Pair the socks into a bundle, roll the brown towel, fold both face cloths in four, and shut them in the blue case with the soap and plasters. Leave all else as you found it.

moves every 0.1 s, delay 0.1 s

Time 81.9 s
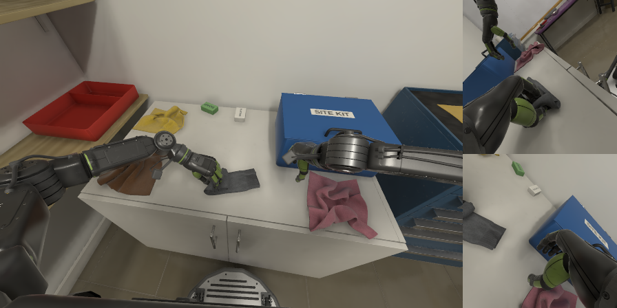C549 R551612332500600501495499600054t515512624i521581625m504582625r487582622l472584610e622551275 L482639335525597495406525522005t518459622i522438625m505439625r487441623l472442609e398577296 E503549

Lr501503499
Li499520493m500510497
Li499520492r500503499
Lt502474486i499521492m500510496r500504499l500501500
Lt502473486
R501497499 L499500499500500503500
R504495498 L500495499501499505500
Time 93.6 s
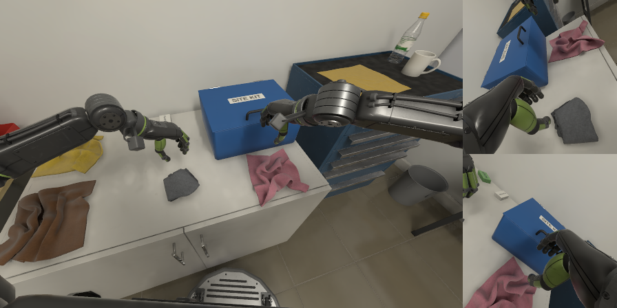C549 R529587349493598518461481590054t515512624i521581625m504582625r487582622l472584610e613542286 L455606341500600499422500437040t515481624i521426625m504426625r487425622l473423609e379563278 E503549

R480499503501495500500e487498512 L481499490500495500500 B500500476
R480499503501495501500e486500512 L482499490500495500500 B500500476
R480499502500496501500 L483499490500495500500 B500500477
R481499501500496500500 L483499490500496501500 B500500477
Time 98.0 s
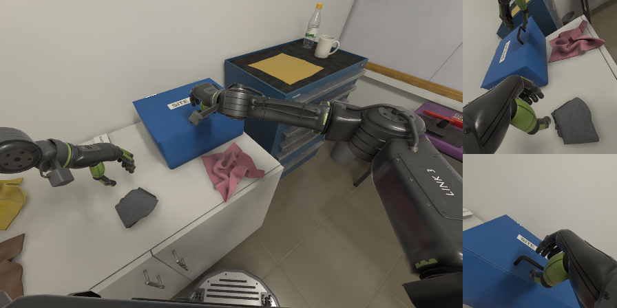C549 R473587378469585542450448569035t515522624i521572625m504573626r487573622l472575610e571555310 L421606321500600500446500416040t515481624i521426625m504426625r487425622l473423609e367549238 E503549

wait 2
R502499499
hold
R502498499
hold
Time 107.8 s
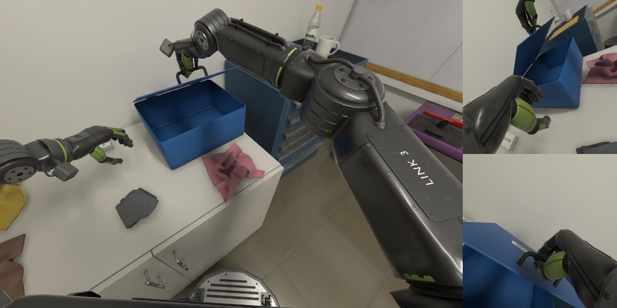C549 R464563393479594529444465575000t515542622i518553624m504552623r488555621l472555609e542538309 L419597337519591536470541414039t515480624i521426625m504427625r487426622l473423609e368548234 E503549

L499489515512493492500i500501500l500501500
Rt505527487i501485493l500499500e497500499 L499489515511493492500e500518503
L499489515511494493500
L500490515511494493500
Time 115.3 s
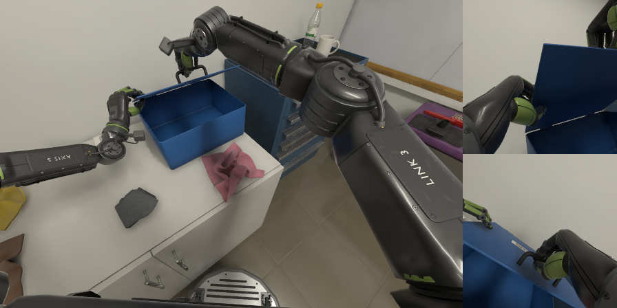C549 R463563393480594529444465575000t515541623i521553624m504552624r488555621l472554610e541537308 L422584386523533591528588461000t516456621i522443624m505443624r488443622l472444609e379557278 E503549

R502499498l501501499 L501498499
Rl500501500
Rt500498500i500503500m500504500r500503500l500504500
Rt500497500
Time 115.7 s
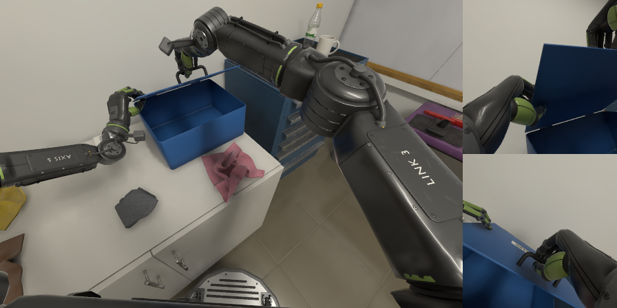C549 R463563393479594529445465575001t515539623i521554624m504554623r488557621l473557610e542537308 L422584386523533591528588461000t516456621i522443624m505443624r488443622l472444609e379557278 E503549

hold
Rr500501500
Rt500496501i500505501m500504501r500505500l500507500
Rt500495501i500506501m500505501
Rt500495501i500505501m500505501r500504500
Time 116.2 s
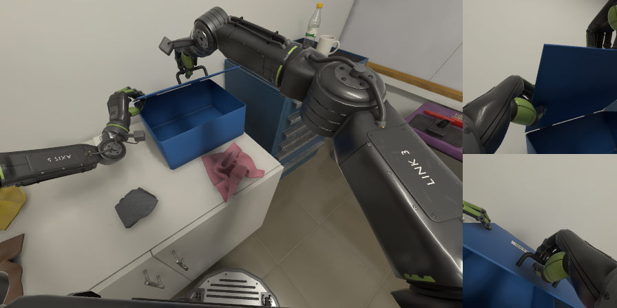C549 R464563393479594529445465575008t515535623i521558625m504559624r488561621l473562610e542537308 L422584386523533591528588461000t516456621i522443624m505443624r488443622l472444609e379557278 E503549

Ri500503500m500503501
R502498498t500495500i500505500m500505501r500504500l500503500
Ri500504500
R502493497t500493500i500506500m500506500r500506500l500506500
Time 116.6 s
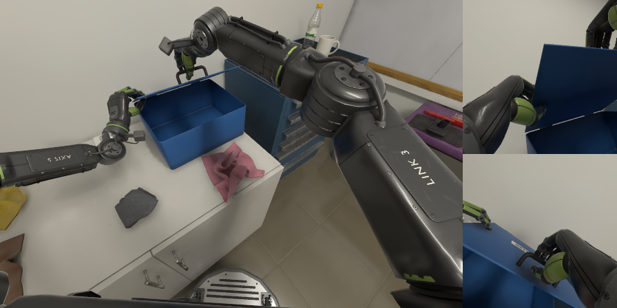C549 R464563393479594529445465575020t515530624i521564625m504565625r488565621l473567610e542537308 L422584386523533591528588461000t516457621i522443624m505443624r488443622l472444609e379557278 E503549

R503486495
R505481493t500495500i500505500m500505500r500505500l500505500
R508480489
R511485485t500497500i500503500m500503500l500502500e519486499
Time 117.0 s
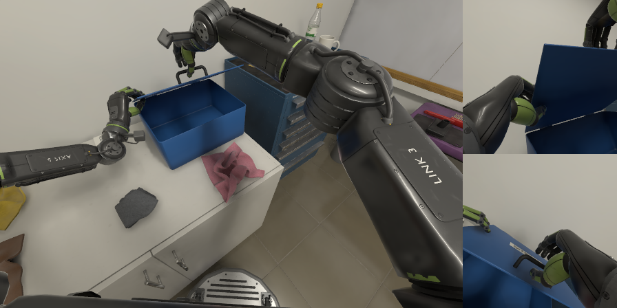C549 R464558392479593529445465575033t515523624i521571625m504571625r488572621l473574610e543535308 L422584386523533591528588461000t516457621i522443624m505443624r488443622l472444609e379557278 E503549

R515492481499500500500r500501500
R519497476498500499500r500501500l500502500
R522499470498500499500t500499500
R524499467498500499500
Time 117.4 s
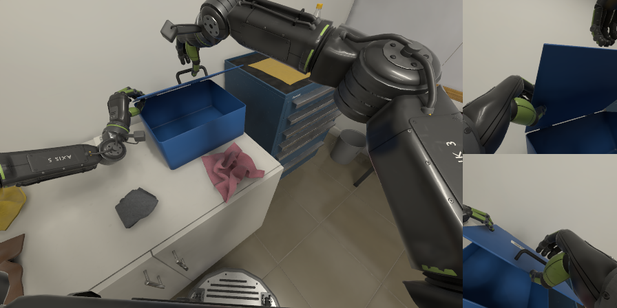C549 R470555384480594528445466576038t515520624i521574625m504574625r487574621l473576610e555529308 L422585386523533592528588461000t516457621i522443624m505443624r488443622l472444609e379557278 E503549

R523499468497500498500
R520499472i500501500r500501500e525491493
R516498478498499499500e519493494
R511499486e511496496
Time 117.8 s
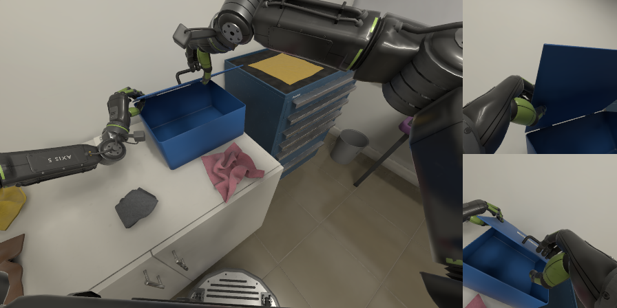C549 R479554371482595526444469577039t515520624i521574625m504574625r487574621l473577610e570525305 L422585386523533591528588461000t516457621i522443624m505443624r488443622l472444609e379557278 E503549

R505499493
R502499497499500500500
R501499499
hold
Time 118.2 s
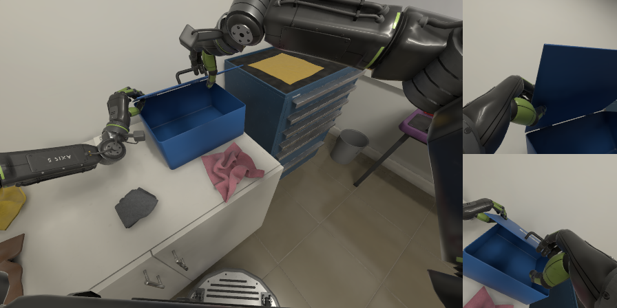C549 R482554368482595524443470577039t515520624i521575625m504574625r487575621l473577610e573523304 L422584386523533591528588461000t516457621i522443624m505443624r488443622l472444609e379557278 E503549

L500496500499500499500t502480491i498511496m500507497
L499493501498500498500t502484493i498509497m500505497r500503499
L498490503497499496500t502487495i499508498
L496487505495499494500t502489496i500506498m500504498r500502499
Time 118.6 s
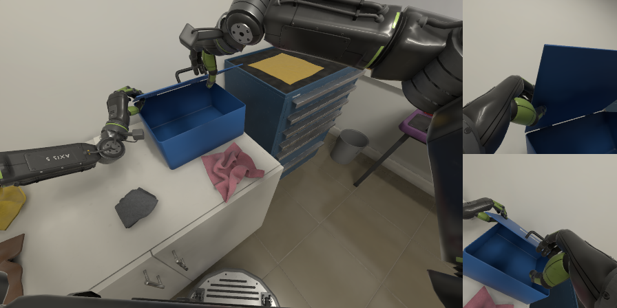C549 R482554368482595524443470577039t515520624i521575625m504574625r487575621l473577610e573524304 L422584386524534591530587460000t516457622i521444624m504443624r488443622l472444609e378556278 E503549

L495484507494499493500t501490496i500505498m500503499
L494483508493498493500t501490496i500504498m500502499
L493483509492498493500t501491497i500503499r500501500
L493484510492498493500t501492497
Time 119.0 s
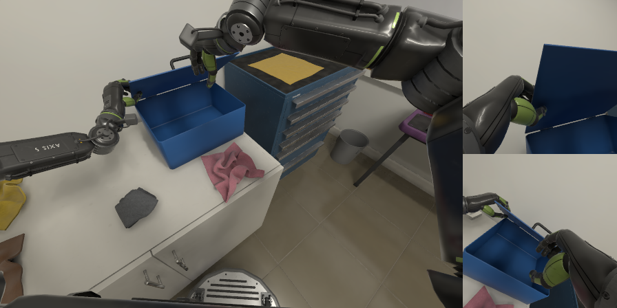C549 R482554368482595524443470577039t515520624i521575625m504574625r487575621l473577610e573524304 L419578389526539588539580453000t516458622i521444625m504443624r488443622l472444609e378554277 E503549

L493485510493498492500
L493486510492498492500
L492486511492498493500r500502499e503487504
L491487512492497493500i499503499m500502499e504485505
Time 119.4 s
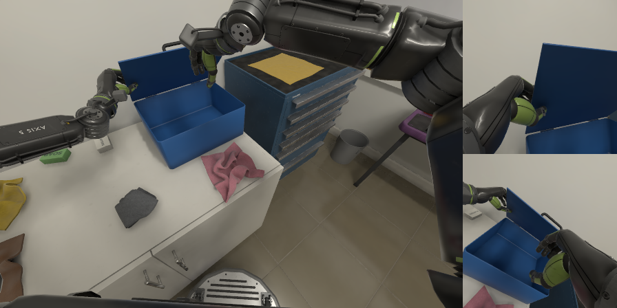C549 R482554368482595524443470577039t515520624i521575625m504574625r487575621l473577610e573524304 L416573394529546584549568446000t516458622i521444625m504443624r488443622l472444609e378550277 E503549

L491488512492497493500
L491490512492497493500
L490491512492498493500
L490492513492498493500
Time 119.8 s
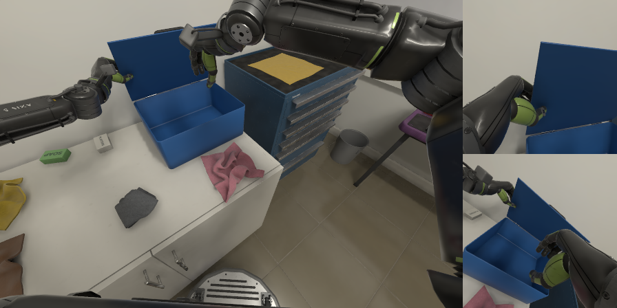C549 R482554368482595524443470577039t515520624i521575625m504574625r487575621l473577610e573524304 L412568399532552579557556440000t516458622i520443625m504443624r487442622l472444609e379544279 E503549

L490493513492497493500t501493498
L489494513491497493500i500503499
L489495514491497494500
L489496514491497494500t500493497e513488514
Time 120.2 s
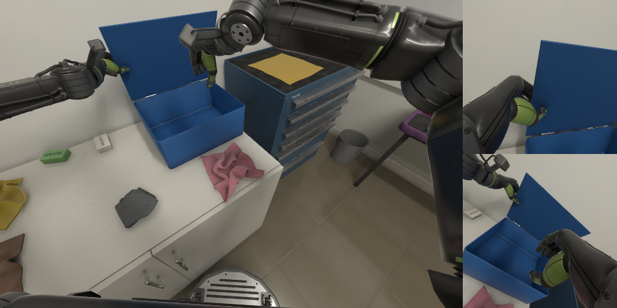C549 R482554368482595524443470577039t515520624i521575625m504574625r487575621l473577610e573524304 L408565405536558573565542436000t517458622i520443625m504443624r487442622l472444609e383538283 E503549

L489498514491497494500e514490515
L489500514491496494500t499493497e515493516
L489501513491496494500e516494516
L490502511491497494500e515497515
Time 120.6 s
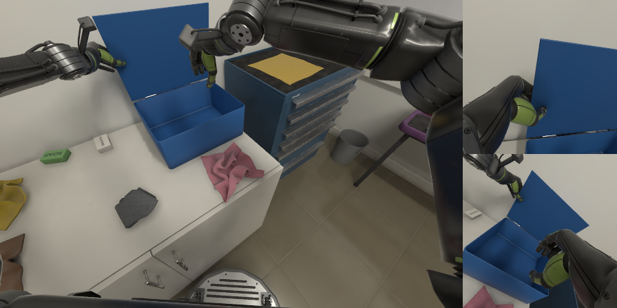C549 R481554368482595524443470577039t515520624i521575625m504574625r487575621l473577610e573524304 L403563411539563568570527434000t517458622i520443625m504442624r487442622l472444609e388533288 E503549

L493503509493498496500
L495504506495499497500
L497504503496499498500
hold
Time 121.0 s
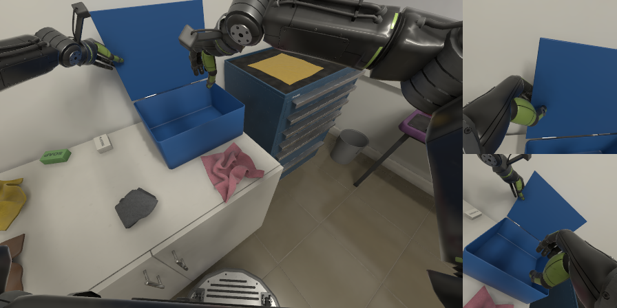C549 R481555368482595524443470577039t515520624i521575625m504574625r487575621l473577610e573524304 L400562416542565563573516434000t517458622i520443625m504442624r487442622l472444609e393532293 E503549

hold
Lt498494498i500503499
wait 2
L501499499500500500500
hold
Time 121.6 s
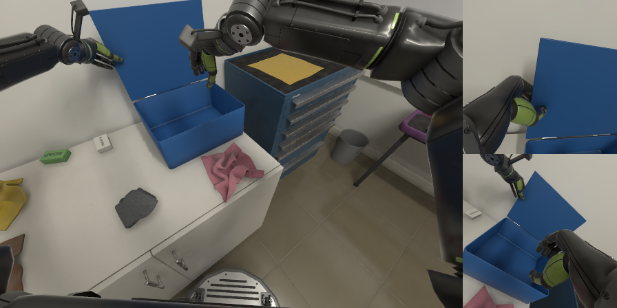C549 R481555368482595524443470577039t515520624i521575625m504574625r487575621l473577610e573524304 L399562416542566562574515434000t517458622i521443625m504442624r487441622l472444609e394532293 E503549

Lt498493498
hold
hold
L502498498500500500500
hold
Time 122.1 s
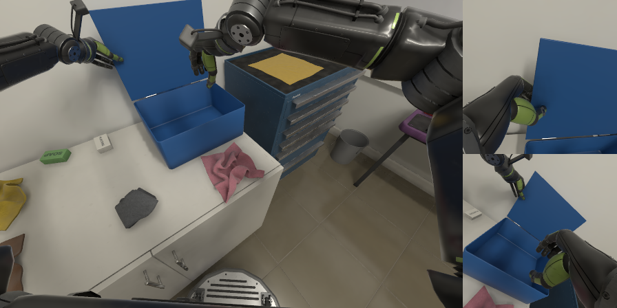C549 R482555368482595524443470577039t515520624i521575625m504574625r487575621l473577610e573524304 L400562416542566562574515434000t516457622i521443625m504442624r487441622l472444609e394532293 E503549

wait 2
Lt498492496i500505498m500504498r501504498
Lt499489495i500506498m500505498
Lt499491496i500505498m500504498
Lt500497499i500502499m500501499r500501500
L501498498t500502500i500498500m500498500r500499500l500499500
Lt500503500i500497500m500497500r500497500l500497500
Ll500497500
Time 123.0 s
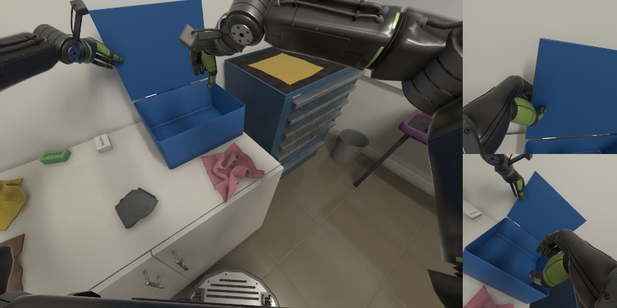C549 R482555368482595524443470577039t515520624i521575625m504574625r487575621l473577610e573524304 L400562416542566562574515434001t516458622i521442625m504441624r488441622l472444609e394533293 E503549

Lm500499500
Lt500507501i500496500m500497500r500495500l500493500
L502501498t499509502m500497501l500493500
L502504497499499501500t499508502i500496501m500497501r500497500l500493500
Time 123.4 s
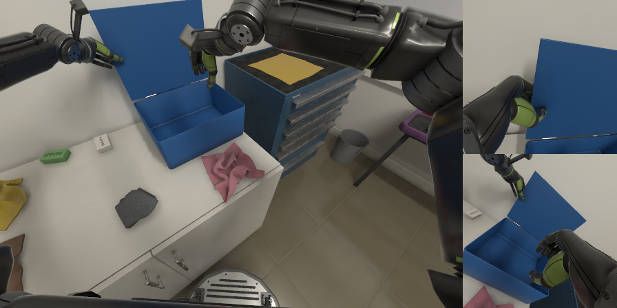C549 R482555368482595524443470577039t515520624i521575625m504574625r487575621l473577610e573524304 L400562416542566562574515434008t516461622i521439625m504439624r488437622l472440609e394532293 E503549

L501504497t499505501
Lt500506500i500496500m500496500r500497500l501495500
L501498497
L500496496t500505501i500496500m500496500r500497499l500496500
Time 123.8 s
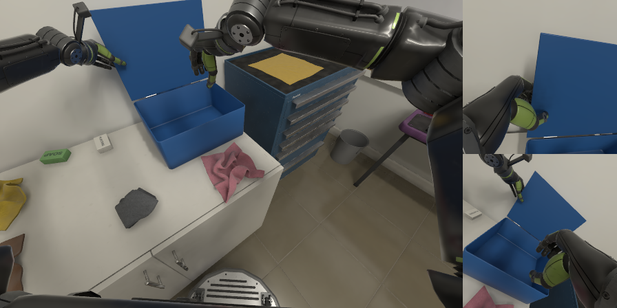C549 R482555368482595524443470577039t515520624i521575625m504574625r487575621l473577610e573524304 L400564416541567562574515435021t515470624i521435626m504435625r488434622l472432609e394533293 E503549

L496492491t500504501i500497500m500497500r500497499l500497500
L491487485t500504500i500496500m500496500r500496500l500496500
L488482480t500503500
L487480478m500498500
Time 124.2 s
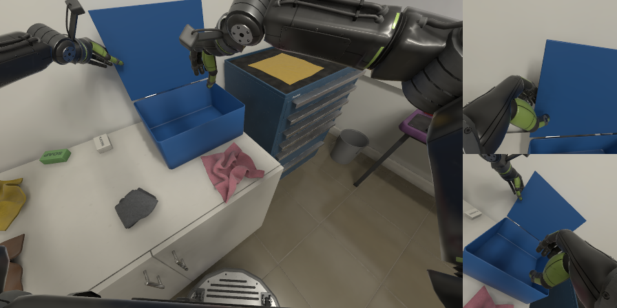C549 R482555368482595524443470577039t515520624i521575625m504574625r487575621l473577610e573524303 L397561413541567562574515435031t515476625i521430625m504430625r488429621l473427609e391532290 E503549

L488483481i500499500m500499500
L492487486t500501500
L497492492
L500496496
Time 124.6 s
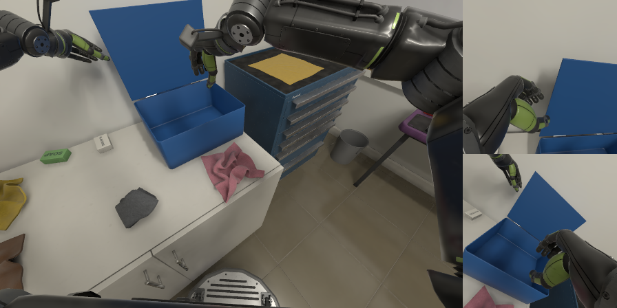C549 R482554368482595524443470577039t515520624i521575625m504574625r487575621l473577610e573524304 L392555406541567562574515435035t515478624i521428625m504428625r488428622l473426609e386530283 E503549

hold
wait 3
L501499498
hold
L501499498
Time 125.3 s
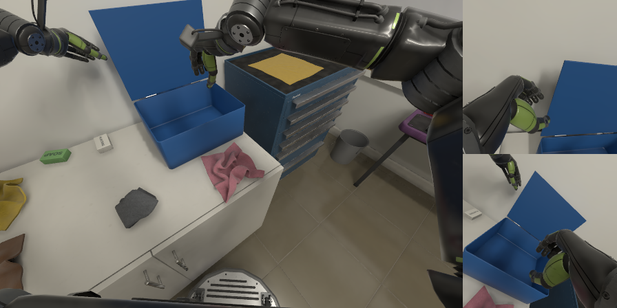C549 R482555368482595524443470577039t515520624i521575625m504574625r487575621l473577610e573524304 L391554405541567562574515435036t515479624i521428625m504428625r488428622l473426609e385530282 E503549

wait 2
L502498496501501504500
R502499498 L503498493503503508500m500499500r500499500l500499500
R503499498499500499500 L504499490504504511500
R503500498 L505499488505505514500t500501500i500499500m500499500r500499500l500499500e490510490
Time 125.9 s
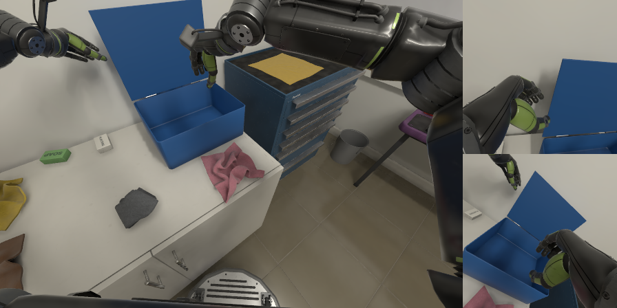C549 R482555368482595524443470577039t515520624i521575625m504574625r487575621l473577610e573524304 L392554404539568562572520433036t515479624i521428625m504428625r488427622l473425609e384531281 E503549

R503501497 L507499486506506516500r500499500l500499500
R504502497 L507501485505507517500t500502500i500498500m500498500r500498500l500498500
R504502497499500500500 L508502484505507516500
R504502497499500499500 L507503483504507515500t501502500i500498500m500498500r500498500l500498500
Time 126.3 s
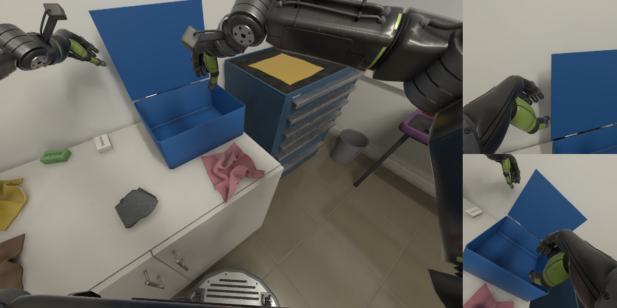C549 R483555367483596523443472577039t515520624i521575625m504574625r487575621l473577610e574524304 L393555398528571565559540430038t514480624i521427625m504426625r488426622l472424609e379534275 E503549

R504502497499500499500 L506505483503508515500
R504502497499500499500 L506505483503508515500t500503500i500498500m500498500r500498500l500498500
R504503497 L506506482502508514500
R504503497499500499500 L507506481502508513500t500503500i500497500m500498500r500497500l500497500
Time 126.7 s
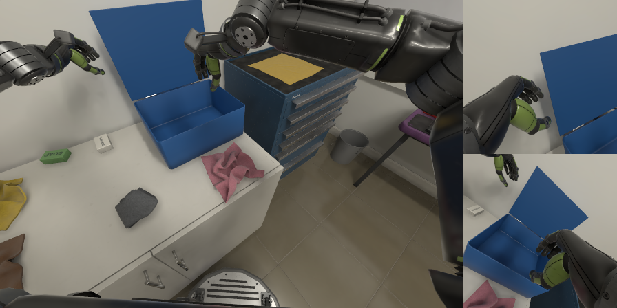C549 R484557367484596521443474578039t515520624i521575625m504574625r487575621l473577610e575524304 L395557392519573566540556427042t515482624i521424625m504424625r487424622l472422609e375538269 E503549

R504503498 L507506481501508512500r500498500
R504503498499500499500 L507507481500508511500t500503500i500497500m500497500r500497500l500497500
R505504497 L507508481499509510500
R505504497499500499500 L506509480499509510500t500503500i500497500m500497500r500497500l500497500
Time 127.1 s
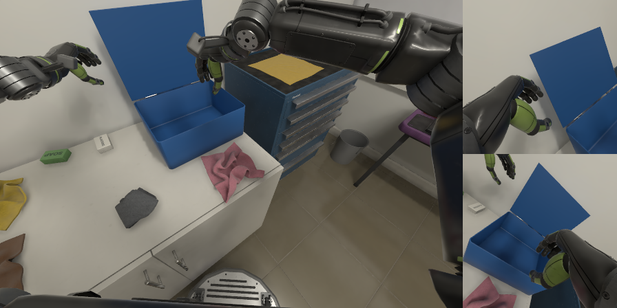C549 R485559366486597520442476578039t515520624i521575625m504574625r487575621l473577610e576525304 L398561384513575565520562425048t515485624i521421625m504422625r487421622l472419609e372542262 E503549

R505504497498500499500 L507508480498508510500
R504504496 L507509479497508509500t500503500i500497500m500497500r500497500l500497500
R504504496499500500500 L507510479497508508500
R505504497499500499500 L506510479496508507500t500504500i500497500m500497500r500497500l500497500
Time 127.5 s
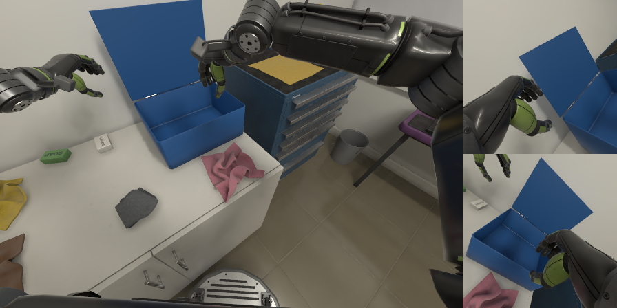C549 R487561365487598518442478579039t515520624i521575625m504574625r487575621l473577610e577526304 L400565376510578562501562421054t515488624i521418625m504419625r487418622l472415609e370545255 E503549

R505504497499500499500 L506510479495508507500
R505505497499500499500 L507511479494508507500t500504500i500496500m500496500r500496500l500497500
R505506497498500499500 L507512478493508506500
R505506497 L507515477492509505500t500505500i500495500m500495500r500495500l501496499
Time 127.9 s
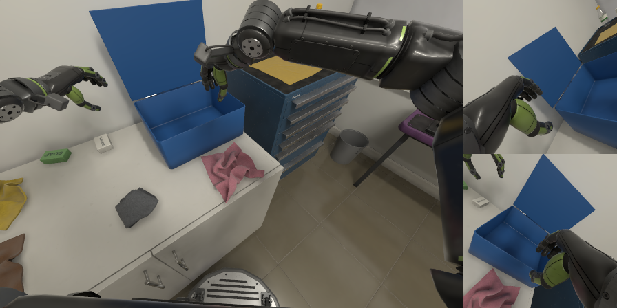C549 R489563364488598516442480579039t515520624i521575625m504574625r487575621l473577610e578526304 L402570367508583555486556418061t515492624i521415625m504415625r487414622l472412609e368549249 E503549

R506506496499500499500 L506518476490509505500
R506507496499500499500 L506521475489509505500t500505500i500495500m501495500r500495500l500496498
R506507496498500499500 L506523475488509504500t500504500i500496500m501496500r500496500l500496499
R505508496498500499500 L506525475488509504500t500505500i500495500m500495500r500495500l499495498
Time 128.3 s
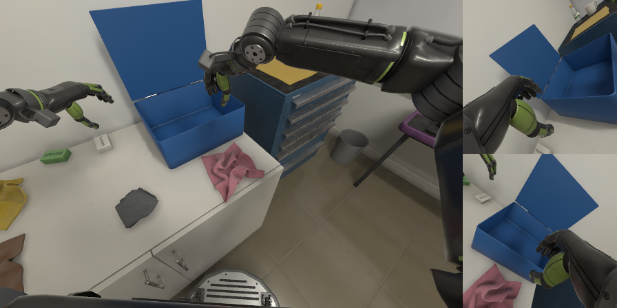C549 R491567363490598514442483579039t515520624i521575625m504574625r487575621l473577610e580528304 L405579356508590542471543414072t515497624i521410625m504410625r487409622l473408608e368553245 E503549

R506509497499500499500 L507527474488509504500t500505500i500495500m500495500r500495500l499495498
R506509497499500499500 L507528473488509504500t501506500i500495500m500494500r500495500l500495498
R506509496498500499500e502500499 L508528473488509503500i500496500r500496500
R506509495498500498500 L508527473489508503500t500505500i500496500m500495500r500495500l500496498
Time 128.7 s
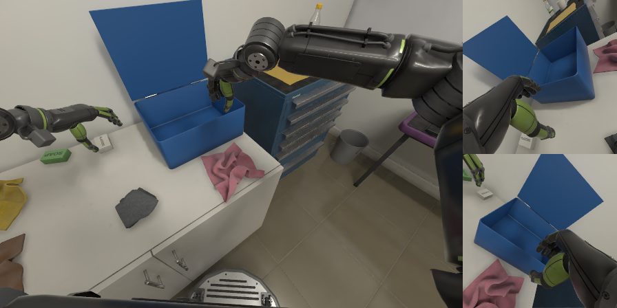C549 R493571362491599512441485580039t515520624i521575625m504574625r487575621l473577610e581529304 L407591345508597524457525413085t515503624i521403625m504403625r487403622l472402606e367556242 E503549

R506508496498500498500 L509527473491507503500i500497500
R507509496498500498500 L510527473493506503500t500503500i500497500m500496500r500496500l500497498
R507510495497500499500 L511526474494505503500
R506510495497500498500 L511526473495504503500t500503499i500498499m500497500r500497500l500498499e500501490
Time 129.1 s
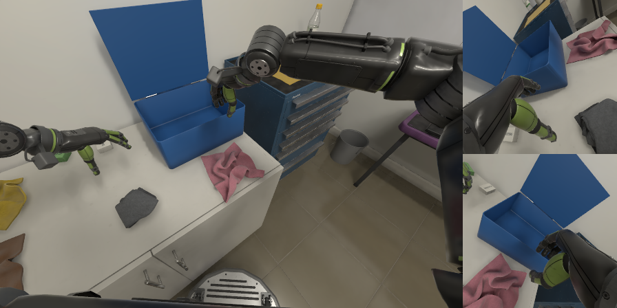C549 R495575361494599509441490580039t515520624i521575625m504574625r487575621l473577610e582529303 L411604333505599510447512416096t515509624i521398625m504398625r487397622l472399604e367558238 E503549

R507509496497500498500 L513527472495504503500l499496498e500501489
R507509495497500498500 L513526472496504503500i500497499m500498500r500498500e501502491
R507509495497500498500 L513523476497503502500e500500491
R506507496497500498500 L511520478498502502500t500501500m500499500l500499499e500496493
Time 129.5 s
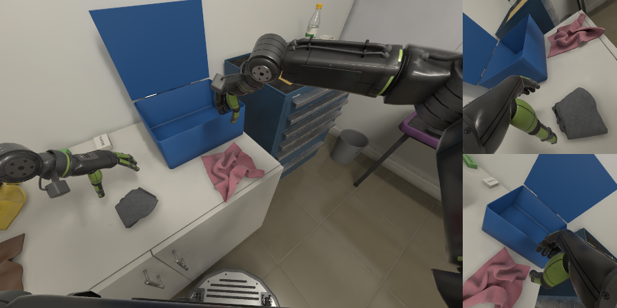C549 R498580359497600504441495580039t515520624i521575625m504574625r487575621l473577610e583531304 L415615321501600503442503419096t515511623i522395624m504395626r487394622l472397603e367559234 E503549

R504506497498500498500 L509515483m500499500
R503504498498500498500 L507511488499501501500
R502501498 L504505494
L502501497
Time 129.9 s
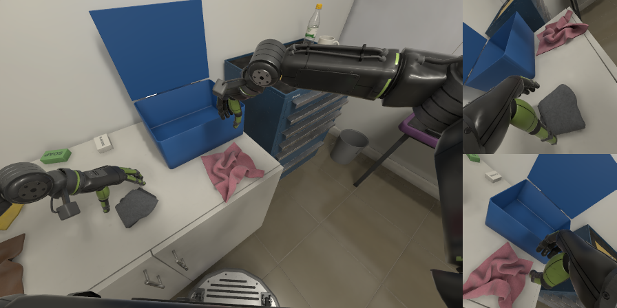C549 R499583358500600500441500580039t515520624i521575625m504574625r487575621l473577610e583532304 L419623314499600501440500420096t515512623i522394624m504394626r487393622l472399604e367558231 E503549

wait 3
R501499499
hold
L500499500
hold
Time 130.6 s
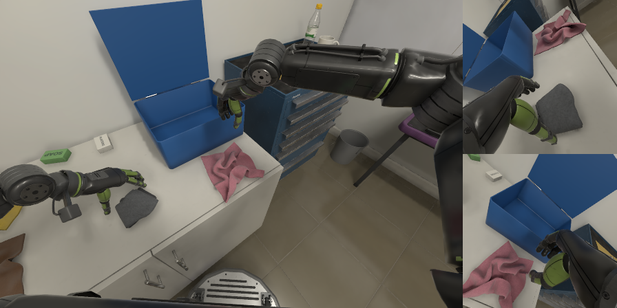C549 R500583358500600500441500580039t515520624i521575625m504574625r487575621l473577610e583532304 L419624313499600501440500420096t515512623i522394624m504394626r487393622l473399604e368558231 E503549

L501499500
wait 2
L501498499t500501500i500499500
Lt501507497i500492496m500495497r500498499
Lt499515492i499486492m500489493r500492495l499492495
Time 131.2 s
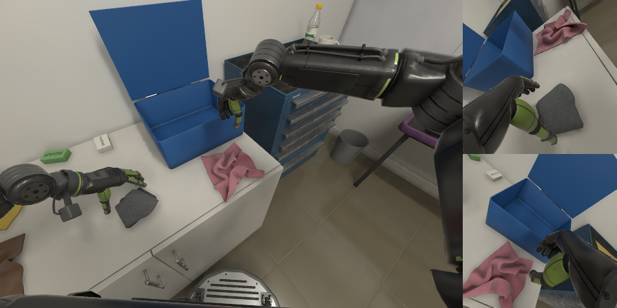C549 R500583358500600500441500580039t515520624i521575625m504574625r487575621l473577610e583532304 L419624314499600501440500420096t515512623i522394624m504394626r487393622l473399604e367558232 E503549

Lt500519488i499480487m500481487r500485490l498487491
L501499499t502517487i500481485m500481486r501484489l498481485
Lr501485488l498483484
Lt500505495r500490492
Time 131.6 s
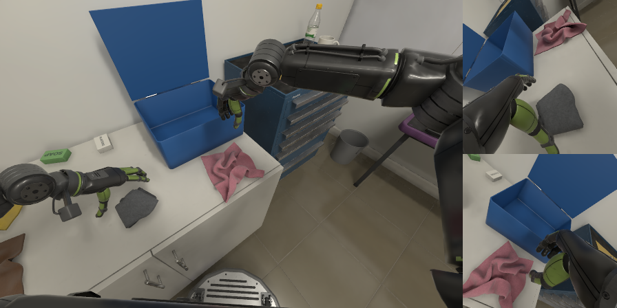C549 R500583358500600500441500580039t515520624i521575625m504574625r487575621l473577610e583532304 L419623314499600501440500420096t515532611i521375613m504375613r487379613l471387596e367558232 E503549

Lt497501498r500494495
Lt498501499l499497496
L501500499t500499501i500501501m500501501r500501500l500499498
L501503499t501499501r500501501
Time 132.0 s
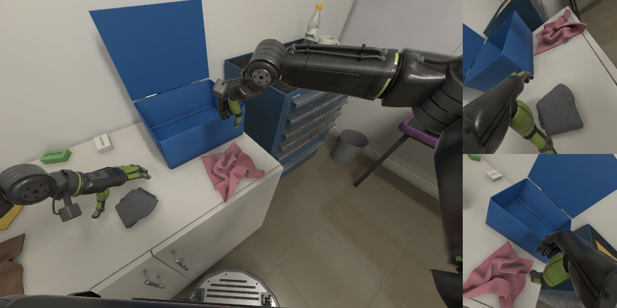C549 R500583358500600500441500580039t515520624i521575625m504574625r487575621l473577610e583532304 L419623313499600501440500420096t514536607i521370607m504370608r488369605l470377586e367558232 E503549

L501506499m500501500r500503503l500501501
L502509499t500494504i500504503m500503501
L502512499500499499500t500495504i500505504m500505504r500505504l500501501
L502513500t500496504m500504504
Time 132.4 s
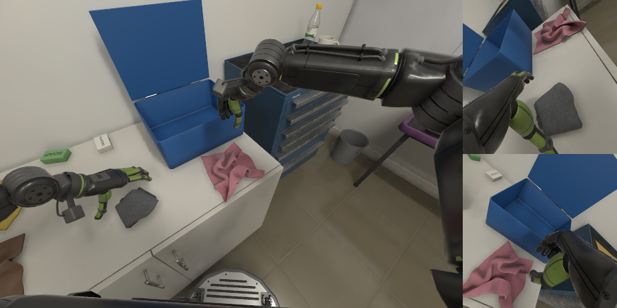C549 R500583358500600500441500580039t515520624i521575625m504574625r487575621l473577610e583532304 L419626313499600501440500420096t515534608i521372609m504372609r488372607l471379589e367558233 E503549

L502513500i500505504m500503504r500505504l501502502e498494508
L502513499t500498502m500504503e499494510
L502513499500499500500t500498502i500504504m500505504r500504503l500502502
L502511500i500501501m500502501l500501501
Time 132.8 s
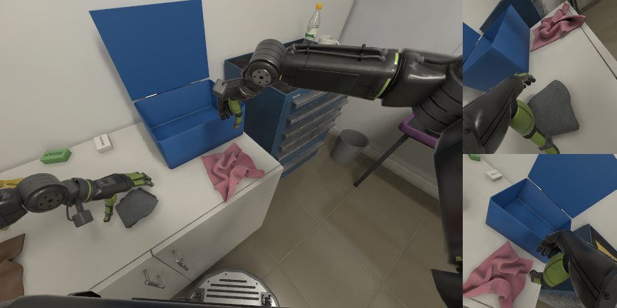C549 R500583358500600500441500580039t515520624i521575625m504574625r487575621l473577610e583532304 L420633313500600500440500420096t515529613i521378614m504377614r488378612l472383592e367556236 E503549

L501508499t500495503i500504502m500502501r500503502l500501501
L501505499t500498501i500502502m500502502
L501503499t500496502i500504503m500502501
L501501499t500487505i500509504m500505502
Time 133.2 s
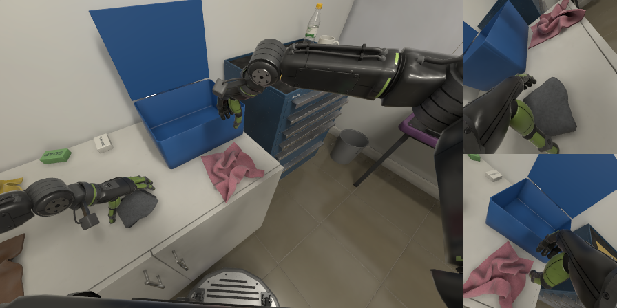C549 R500583358500600500441500580039t515520624i521575625m504574625r487575621l473577610e583532304 L420637314500600500441500419096t515525616i521382617m504380617r488381614l472384594e367555239 E503549

Lt500499500i500500499m500501500
hold
Lt500506497m500498500
L501499499t500503499
